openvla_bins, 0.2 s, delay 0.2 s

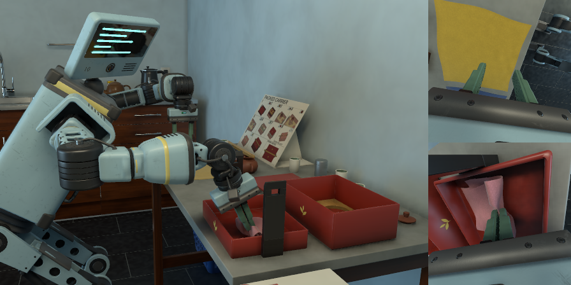R 88 208 1035, 39 87 32, -88 45 -17, 3. L -123 -14 1589, -1 97 23, -96 6 -29, 50. Base. Camera 479, 1 -98 -22

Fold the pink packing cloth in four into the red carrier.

123 133 128 129 129 125 4 128 128 128 128 128 128 117 128 128 128
